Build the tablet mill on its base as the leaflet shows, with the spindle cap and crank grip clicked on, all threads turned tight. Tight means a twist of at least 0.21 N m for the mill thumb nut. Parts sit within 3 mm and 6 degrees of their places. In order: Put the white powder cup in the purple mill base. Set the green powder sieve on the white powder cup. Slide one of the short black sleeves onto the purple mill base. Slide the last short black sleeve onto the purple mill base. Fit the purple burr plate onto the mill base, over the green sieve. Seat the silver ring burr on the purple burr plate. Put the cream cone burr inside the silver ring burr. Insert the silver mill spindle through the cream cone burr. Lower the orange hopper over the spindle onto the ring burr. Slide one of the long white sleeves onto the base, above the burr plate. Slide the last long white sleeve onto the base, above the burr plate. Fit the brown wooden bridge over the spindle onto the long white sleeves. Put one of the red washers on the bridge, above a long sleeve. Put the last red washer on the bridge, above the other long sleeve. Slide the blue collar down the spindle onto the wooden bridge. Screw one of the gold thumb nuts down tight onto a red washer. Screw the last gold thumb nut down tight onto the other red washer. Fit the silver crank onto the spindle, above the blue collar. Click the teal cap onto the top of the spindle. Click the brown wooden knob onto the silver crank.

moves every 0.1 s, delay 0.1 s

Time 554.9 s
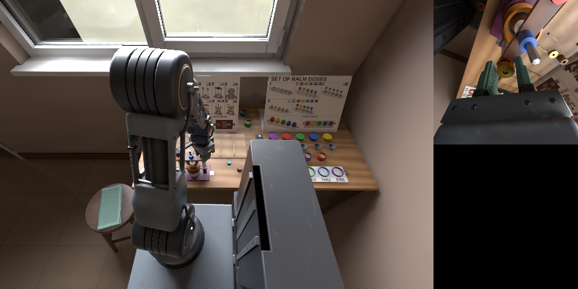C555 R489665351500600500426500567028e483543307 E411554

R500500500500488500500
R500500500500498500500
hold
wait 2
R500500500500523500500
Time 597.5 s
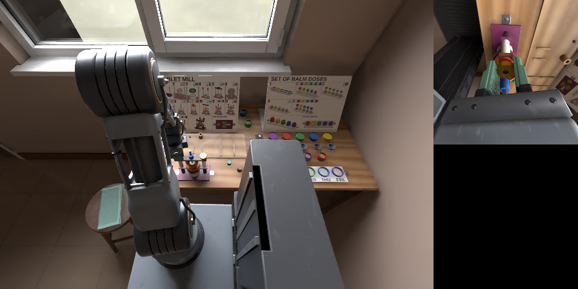C555 R464665351500600500485500599027e471543307 E411554

R500500500500552500500
R500500500500552500500
R500500500500552500500
R500500500500552500500
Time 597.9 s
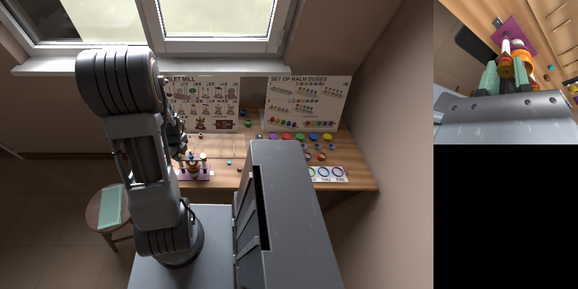C555 R464665351500600499557501582027e471543307 E411554

R500500500500552500500
R500500500501552500500
R500500500501552500500
R500500500500552500500
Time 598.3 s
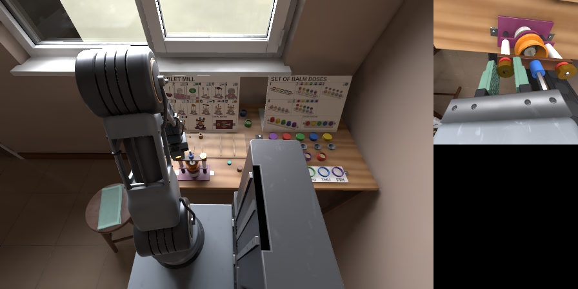C555 R464665351500600500598500519027e471543307 E411554

R500500500500552500500
R500500500500552500500
R500500500500552500500
R500500500500552500500
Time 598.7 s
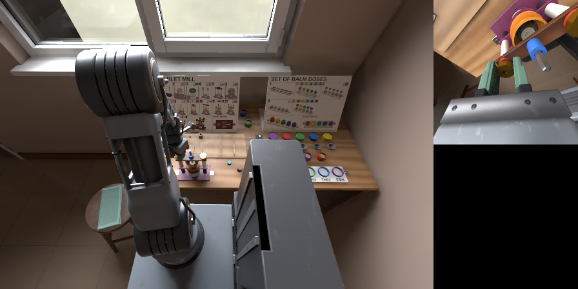C555 R463665351500600499589500454027e471543307 E411554

R500500500500552500500
R500500500500552500500
R500500500501552500500
R500500500501552500500
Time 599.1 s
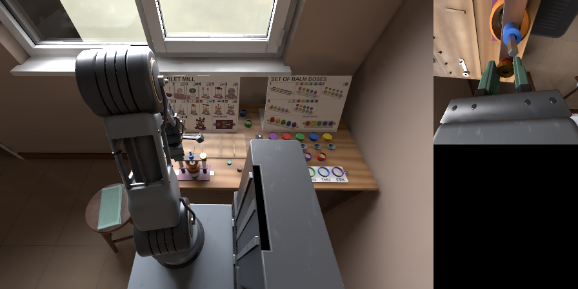C555 R463665351500600499523499403027e471543307 E411554

R500500500500552500500
R500500500500552500500
R500500500500552500500
R500500500500552500500
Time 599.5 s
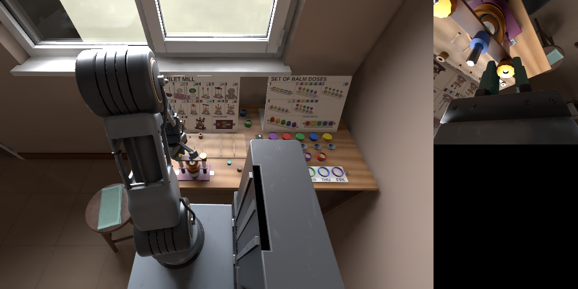C555 R463665351500600499449499414027e471543307 E411554

R500500500501549500510
R500500500501533500506
R500500500500514500500
hold
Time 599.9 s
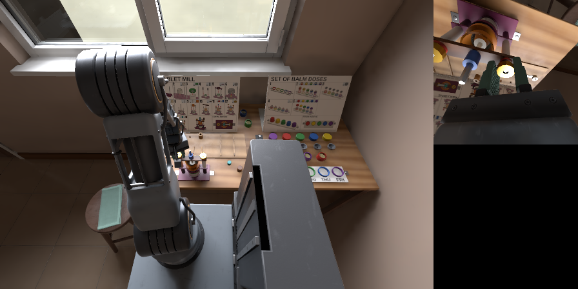C555 R463665351500600500410500456028e471543307 E411554

hold
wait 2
R500500500500477500500
R500500500500455500500
R500500500500446500500
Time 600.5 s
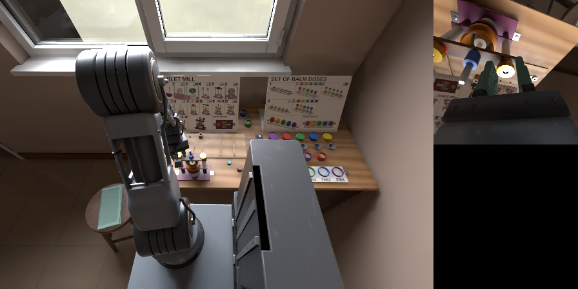C555 R463665351500600499416500446033e471543307 E411554

R500500500500445500500
R500500500500444500500
R500500500500444500500
R500500500500445500500
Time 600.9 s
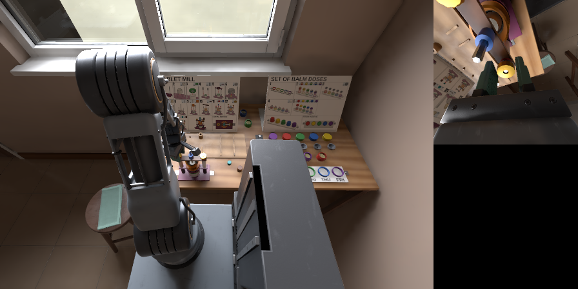C555 R463665351500600500471500404033e471543307 E411554

R500500500500445500500
R500500500500444500500
R500500500500444500500
R500500500500445500500
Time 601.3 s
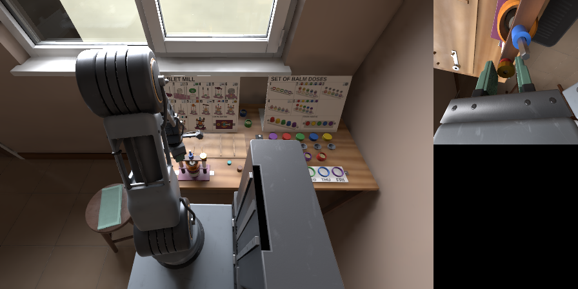C555 R463665351500600500559500419033e471543307 E411554

R500500500500445499500
R500500500500445499500
R500500500500444500500
R500500500500444500500
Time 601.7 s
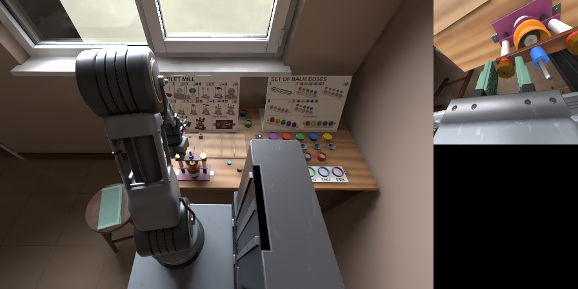C555 R463665351500600500597500477033e471543307 E411554

R500500500500445500500
R500500500500445500500
R500500500500445499500
R500500500500444499500
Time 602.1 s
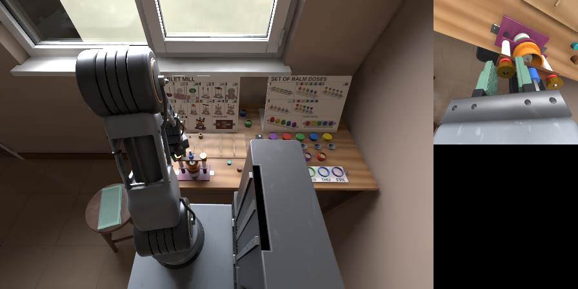C555 R463665351499600500577501564033e471543307 E411554

R500499500500444500500
R500499500500445500500
R500500500500445500500
R499500500500445500500
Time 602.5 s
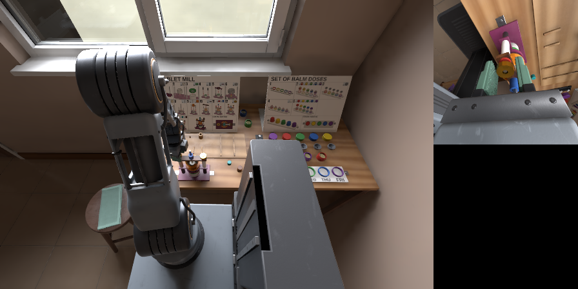C555 R463665351500600500506500600033e471543307 E411554

R500500500500445500500
R500500500500444499500
R500500500500444499486
R500500500500445500500
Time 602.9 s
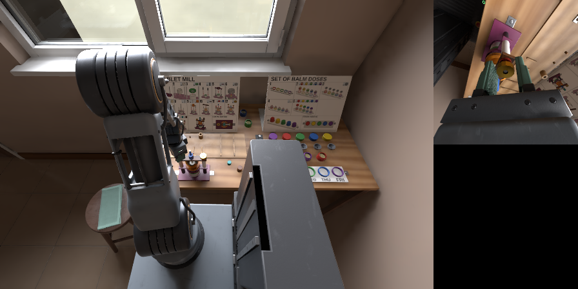C555 R463665351500600500431500573033e471543307 E411554

R500500500500449500500
R500500500500467500500
hold
R500500500500498500500
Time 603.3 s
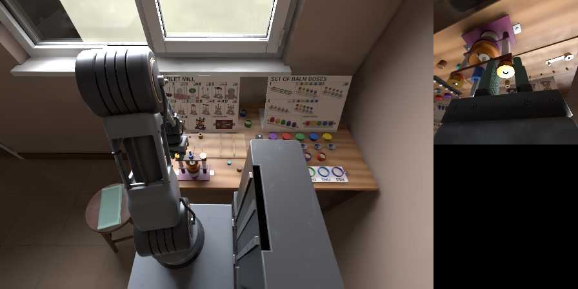C555 R463665351500600500401500516027e471543307 E411554

hold
hold
hold
R500500500500523500500
R500500500500546500500
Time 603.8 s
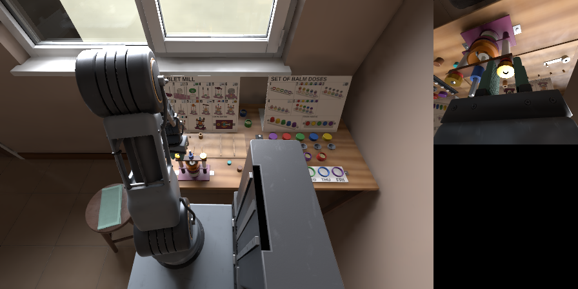C555 R463665351500600500401500514027e471543307 E411554

R500500500500555500500
R500500500500555500500
R500500500500555500500
R500500500500555500500
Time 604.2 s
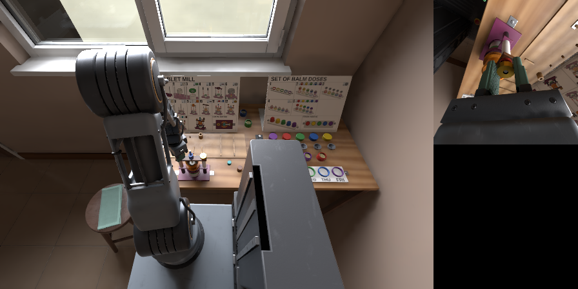C555 R464665351500600499441501581027e471543307 E411554

R500500500500555500500
R500500500500555500500
R500500500501556500500
R500500500501556500500
